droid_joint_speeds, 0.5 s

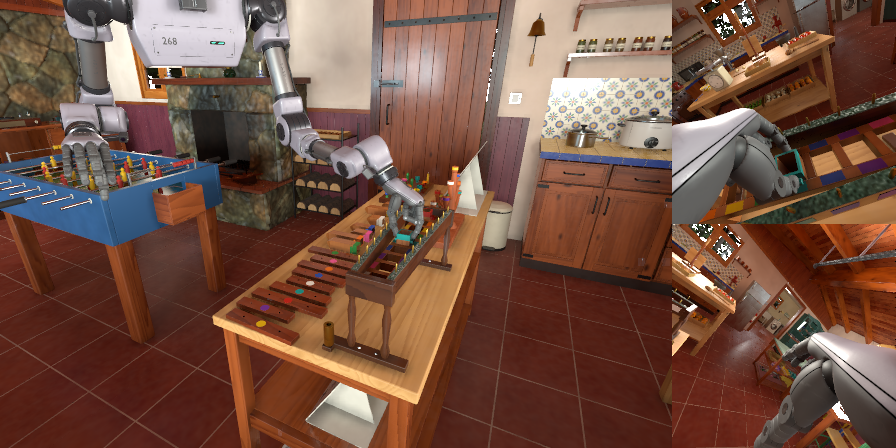R joints -43 6 139 0 -29 0, 330 -279 370, 50 -3 -87, 87 9 49, 96, tips 15 -12 123, 26 105 124, 5 106 125, -16 106 122, -40 102 103. L joints 13 4 73 -16 -52 50, 565 340 207, 12 -14 -98, -77 -64 -1, 16, tips 15 -25 124, 22 -69 126, 5 -44 65, -12 -42 58, -28 -39 53. Torso joints 711. Base. Camera 1176 -258 574, -78 50 -38, 54 84 -1

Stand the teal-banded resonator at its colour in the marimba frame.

[0.00, 0.00, 0.00, 0.00, 0.00, 0.00, 0.00, 0.000, 0.000, 0.000, 0.000, 0.000, 0.000, 0.000, 0.000, 0.000, 0.000, 0.000, 0.000, 0.000, 0.000, 0.000, 0.00, 0.00, -0.03, -0.01, 0.02, 0.01, 0.99, -0.001, 0.004, 0.000, 0.000, 0.000, 0.000, 0.000, 0.000, 0.000, 0.000, 0.000, 0.000, -0.001, -0.001, -0.003, 0.000, 0.000, 0.000, 0.000]
